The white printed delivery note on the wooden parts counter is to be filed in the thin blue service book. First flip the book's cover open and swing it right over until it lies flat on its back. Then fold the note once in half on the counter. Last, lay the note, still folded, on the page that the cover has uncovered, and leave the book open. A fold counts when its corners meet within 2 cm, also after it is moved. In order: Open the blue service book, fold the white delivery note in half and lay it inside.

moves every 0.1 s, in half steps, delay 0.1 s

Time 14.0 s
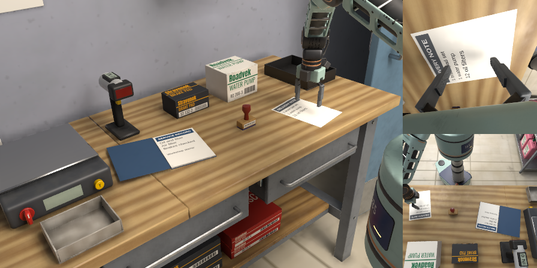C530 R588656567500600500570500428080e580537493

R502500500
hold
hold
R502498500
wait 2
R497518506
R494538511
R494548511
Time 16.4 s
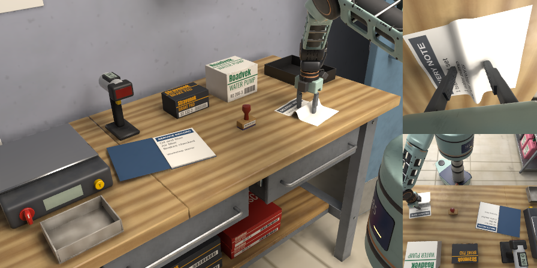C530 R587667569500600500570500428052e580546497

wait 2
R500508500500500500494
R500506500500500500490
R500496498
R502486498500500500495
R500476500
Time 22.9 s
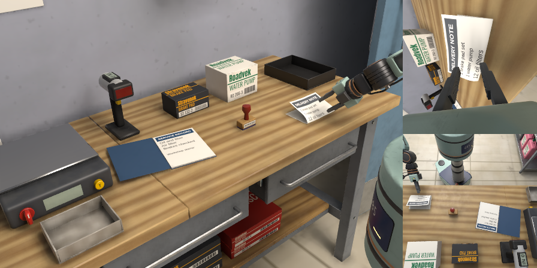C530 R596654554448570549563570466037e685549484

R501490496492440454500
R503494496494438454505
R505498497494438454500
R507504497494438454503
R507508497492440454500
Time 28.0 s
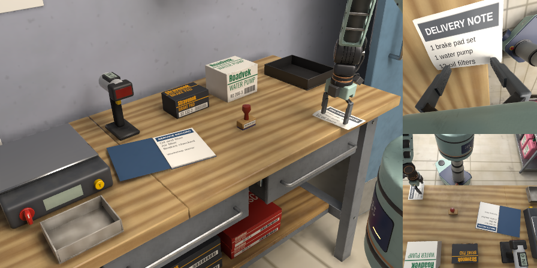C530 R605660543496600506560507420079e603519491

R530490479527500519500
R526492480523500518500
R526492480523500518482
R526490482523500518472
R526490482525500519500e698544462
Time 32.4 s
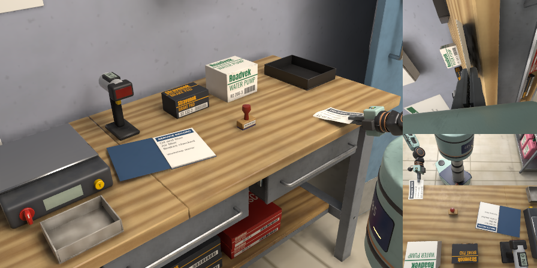C530 R613660542443531576518595475001e712586457

hold
hold
hold
R486466500496500497500
R470434499493498495500
R454410498490498490500
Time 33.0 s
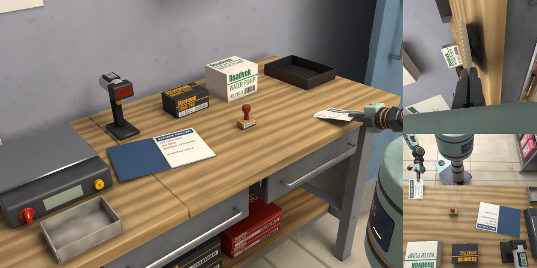C530 R612656542443532576519595474001e712583457

R446410496490498490500
R432418492488498490500
R419426488488498490500
R400440480488498490500
R384452477488498490500
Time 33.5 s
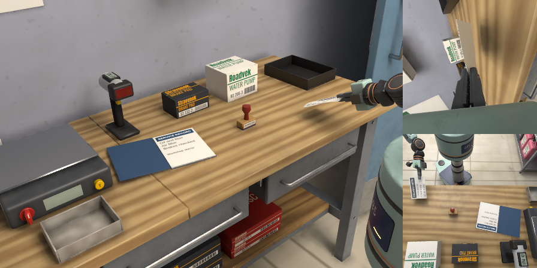C530 R598639540445542572526591467001e700553471

R377460474488498490500
R373464473486498489500
R373464471486498489500e358418554
R373464469486498489500
R373464469488498490500
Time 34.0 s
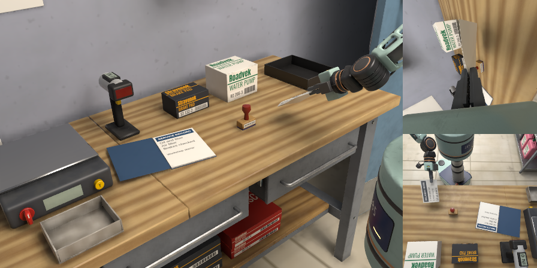C530 R573631535447553567533585459001e673533486

R373464469488498490500
R371466469486498489500
R372470465488498490500e356438499
R375476461491504492500e362458500
R378484456495510495500e367482507
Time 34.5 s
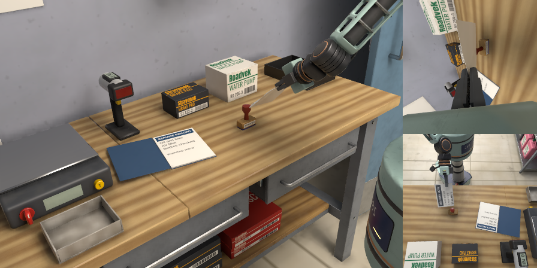C530 R546624529451562561540578452001e643518490

R379492452498514500500e366500511
R380498446500516500500e364512510
R380502444502518500500e362522508
R380504444502518500500e364530502
R380504444502518500500e367534497
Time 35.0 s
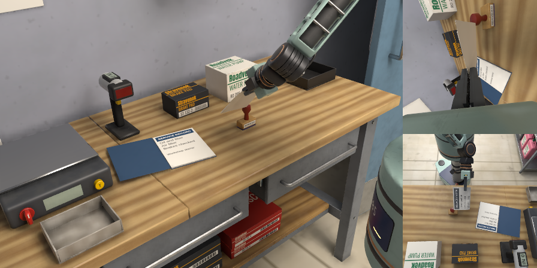C530 R520623519458563565535577447001e615517492

R380502444502518502500e368538489
R382502442502518502500e371540483
R382504442502518502500e372546477
R389516448504516501500e379554474
R399530454504516501500e385564473
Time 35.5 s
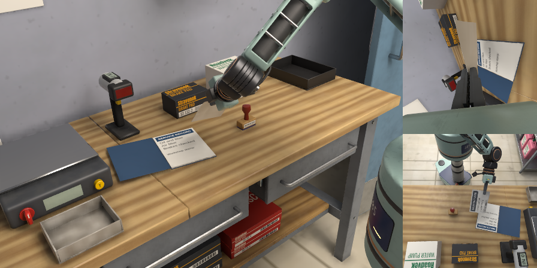C530 R495624507466562571527578444001e587525489

R417550465508510503500
R431564476509506506500
R446580484513502506500
R453590492513500506500e431590488
R464592500511498504500e445588492
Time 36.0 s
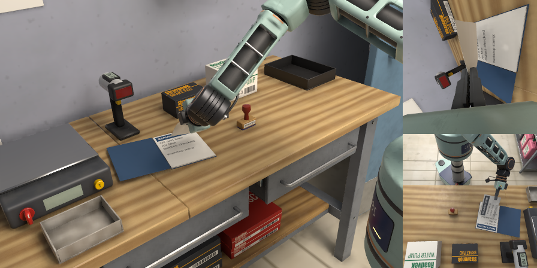C530 R479636501469557576521582447001e566539485

R472588507509498504500e458584497
R483580515
R487574518506500503500
R491562519
R493548515
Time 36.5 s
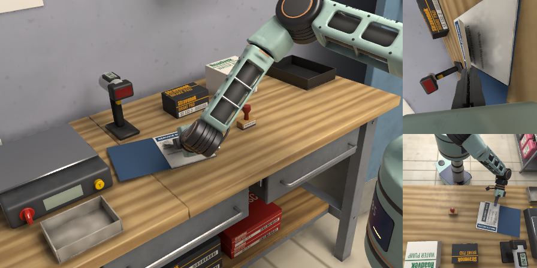C530 R474652503468552579520585452001e556556484

R496538511502500502500
R498534510
R499524506502500500500
R499514504
R500502502
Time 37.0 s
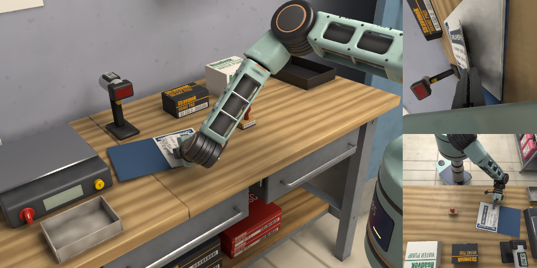C530 R473661505468551580519586453001e554564483

hold
hold
R500488498500500502512
R500480498500500502522
R503474496
R505478493500500500526
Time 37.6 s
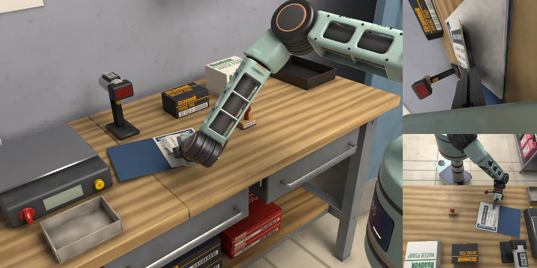C530 R473660505467550580519587454001e554563483

R509484483
R511490473500500500519e502494500
R515492462e498496498
R519488453498500500519e500490498
R525462441492500497500e507462497
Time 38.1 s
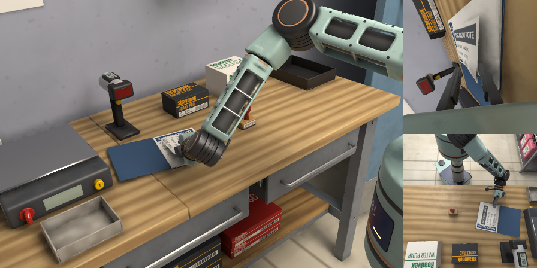C530 R475657502467550580519587454030e555561483

R528432436483500493521e524428502
R527404438473500489500e540404505
R524392445468500486518e554396507
R519386453464500484500e560398507
R515388460464500484500e560408505
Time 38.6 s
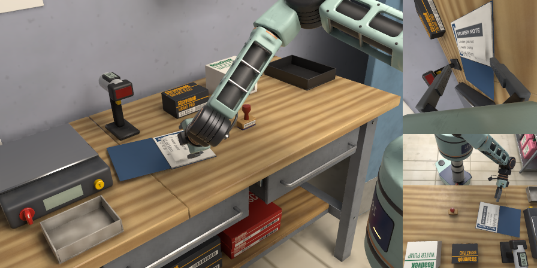C530 R480642488470563572524577441080e560547483

R511418472473500489500
hold
hold
hold
hold
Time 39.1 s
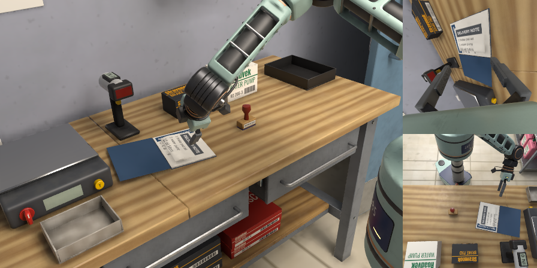C530 R482629484475574562528567431080e568535484

hold
R500498500
hold
R500496500
hold
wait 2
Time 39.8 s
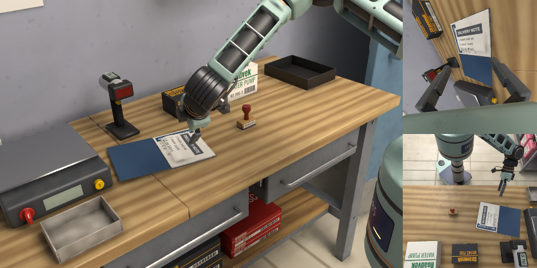C530 R482629484475574562528567431080e568534484

hold
hold
hold
hold
hold
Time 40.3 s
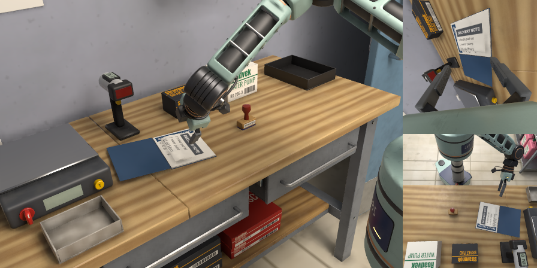C530 R482629484475574562528567431080e568534484

hold
hold
hold
hold
hold
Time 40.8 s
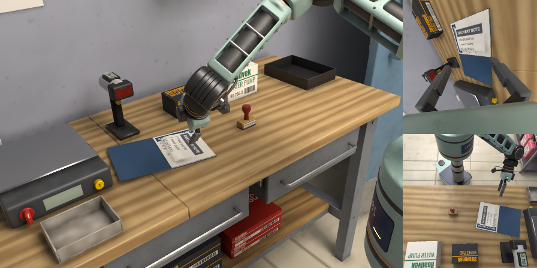C530 R482629484475574562528567431080e568534484

done
